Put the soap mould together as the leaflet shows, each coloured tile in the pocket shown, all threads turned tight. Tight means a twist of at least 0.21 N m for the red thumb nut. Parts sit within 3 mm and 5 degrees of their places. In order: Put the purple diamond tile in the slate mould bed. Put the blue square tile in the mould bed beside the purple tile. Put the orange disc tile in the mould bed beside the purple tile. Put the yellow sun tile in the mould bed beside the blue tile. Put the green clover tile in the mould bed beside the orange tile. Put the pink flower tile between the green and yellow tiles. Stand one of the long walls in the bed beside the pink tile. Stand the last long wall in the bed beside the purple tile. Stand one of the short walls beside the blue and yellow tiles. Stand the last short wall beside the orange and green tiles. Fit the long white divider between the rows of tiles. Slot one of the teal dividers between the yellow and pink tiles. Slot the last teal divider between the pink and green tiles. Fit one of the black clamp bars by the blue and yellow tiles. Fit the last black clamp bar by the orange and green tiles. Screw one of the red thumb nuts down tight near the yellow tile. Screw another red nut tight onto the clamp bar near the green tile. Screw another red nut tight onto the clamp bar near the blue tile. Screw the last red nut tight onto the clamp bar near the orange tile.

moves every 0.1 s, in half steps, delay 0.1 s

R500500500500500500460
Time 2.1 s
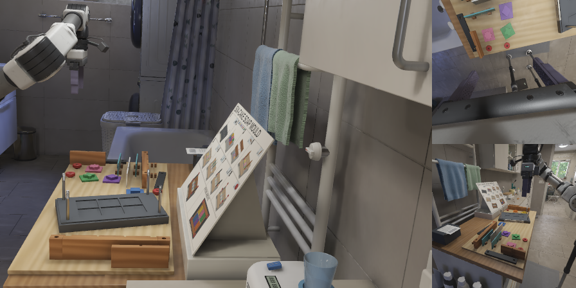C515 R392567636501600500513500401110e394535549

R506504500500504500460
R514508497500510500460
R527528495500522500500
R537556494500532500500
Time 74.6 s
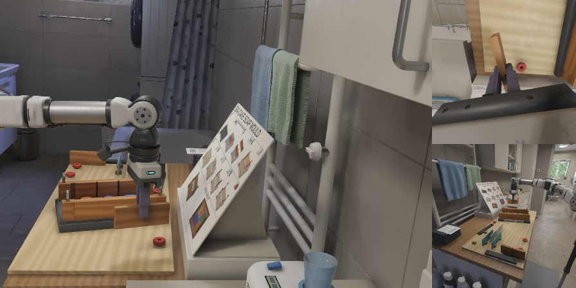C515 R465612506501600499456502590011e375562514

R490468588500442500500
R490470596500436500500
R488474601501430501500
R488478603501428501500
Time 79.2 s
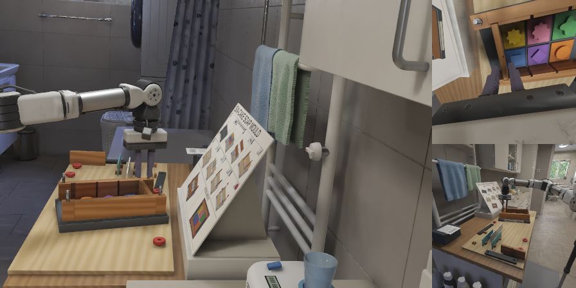C515 R456613573501600500409501459020e383563520

R469476546500482500500
R464484551501480501500
R460494558501478501500
R455502566500476500500
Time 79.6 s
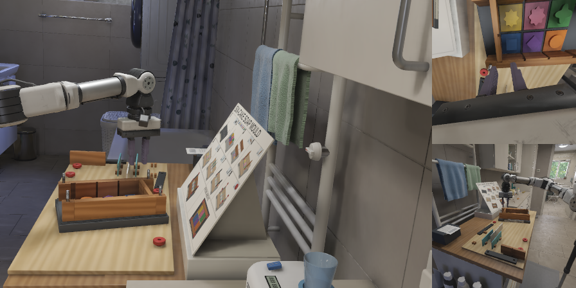C515 R450607582501600500415501448026e383560521

R451506576500472500500
R446508584500468500500
R440512590500466500500
R437512593500464500500
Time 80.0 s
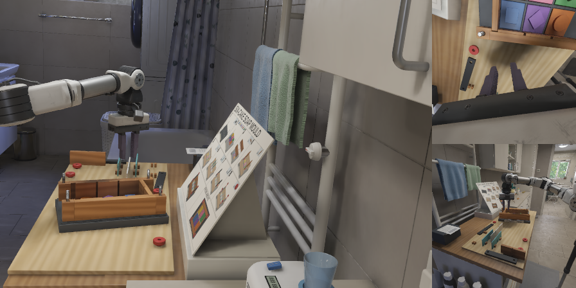C515 R440608598501600500427501432026e387560524

R437512593501464501500
R439512591501466501500
R439512591501466501500
R439512591500466500500
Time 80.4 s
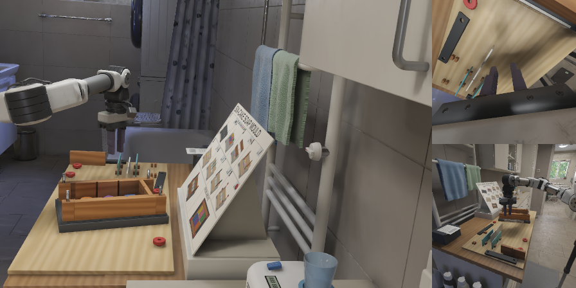C515 R427611617501600500446501416026e394560532

R439512591500464500500
R439512591500464500500
R439512591500466500500
R439514591500466500500
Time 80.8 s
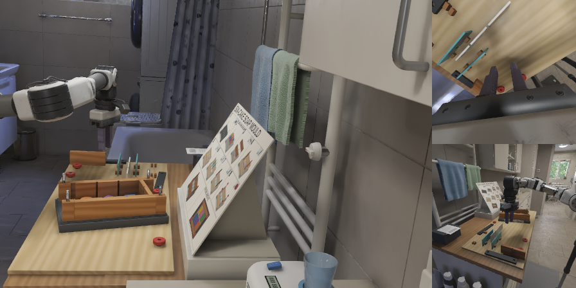C515 R414613636501600500469500405026e403560546

R439518591503466500500
R442520591503466500500
R446522584500468500500
R451524573500472500500
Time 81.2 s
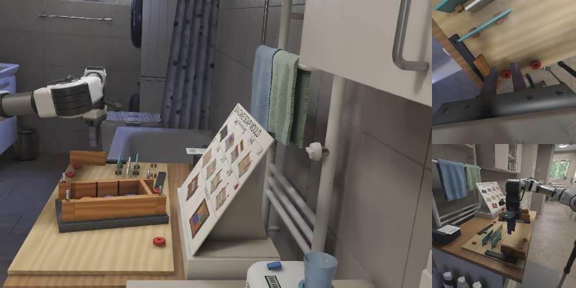C515 R401617655501600501494501400026e410561564

R462526556500478500500
R478528534501486501500
R489522517
R496510507
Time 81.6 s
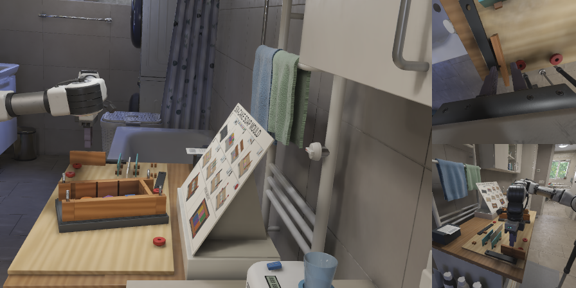C515 R393622667501600500510500401026e413563578

hold
hold
hold
R500512500
R499524501
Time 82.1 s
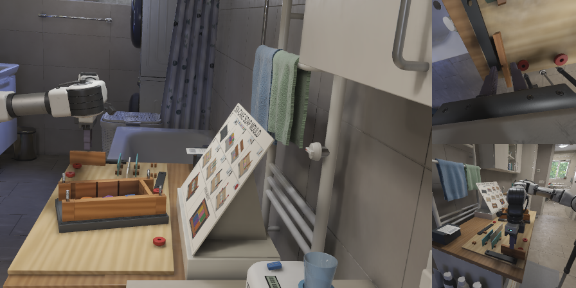C515 R393623668501600501510501401026e413564579

R497532500
R500532500
R501530499
R500526500
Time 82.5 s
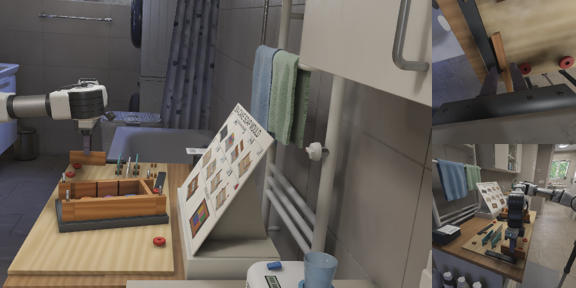C515 R392629668501600501511501401026e414566580

R500516500
R500506500
hold
R500500500500500500474
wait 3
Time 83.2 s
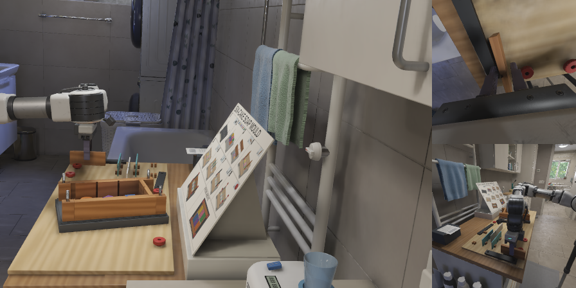C515 R393633668501600501511501401026e414568580

hold
hold
hold
hold
R501484499
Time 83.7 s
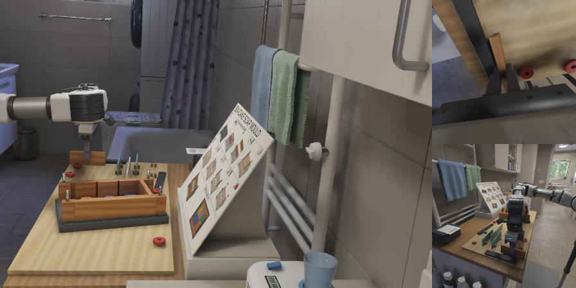C515 R393633668501600501511501401011e414568580

R503470494
R504464482499506499500
R504466467499510499500e495488468
R509466450500516500500
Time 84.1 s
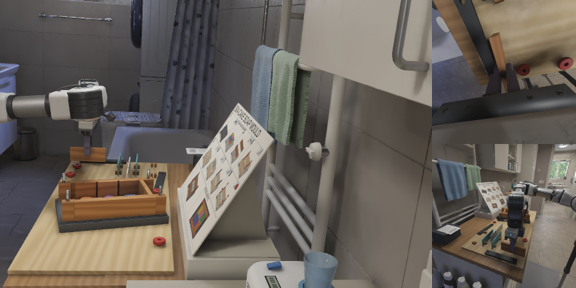C515 R393628667501600501509500400011e413566578

R512468433500522500500
R516472418500528500500
R517472405499530501500
R520476397499532501500
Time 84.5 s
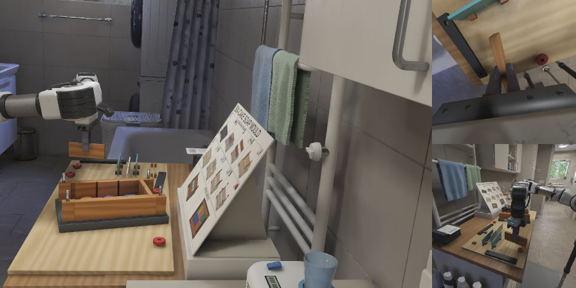C515 R395621654502600501494501400011e410563564

R519478395499534501500
R519480395500534500500
R520482394500534500500
R521484395500534500500
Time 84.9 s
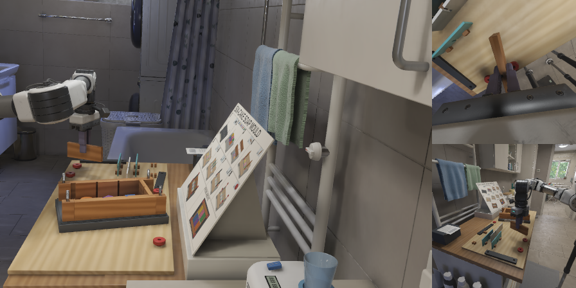C515 R399617632501600501470501404011e400561541

R520484397499534501500
R520482397497534500500
R520482394497534500500
R520482394500534500500
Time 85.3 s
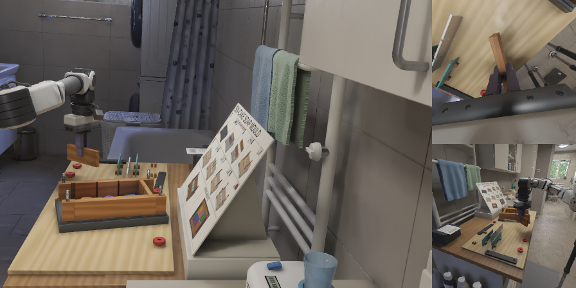C515 R404613610501600500448501415011e384561521

R520484394500534500500
R520484397500534500500
R520484397499534501500
R521486395499534501500
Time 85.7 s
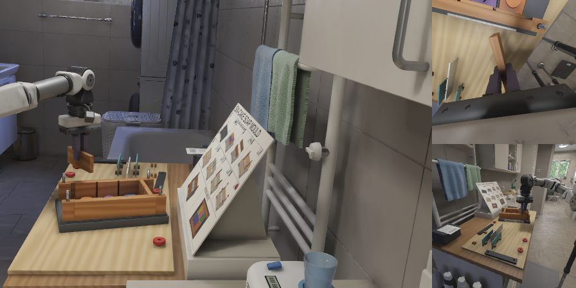C515 R408610588501600501429501430011e365562508

R521490395499534499500
R519496401499532499500
R517500408499528499500
R515506425500524500500
